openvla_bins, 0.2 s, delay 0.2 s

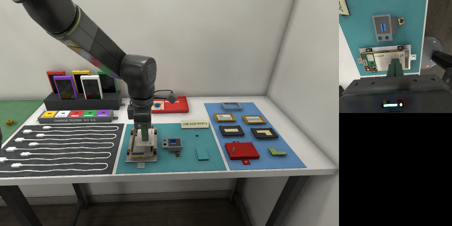R -79 76 642, -1 85 53, 6 53 -84, 0. Base. Camera 472, 1 -85 -53

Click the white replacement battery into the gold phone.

128 130 130 128 128 128 0 128 128 128
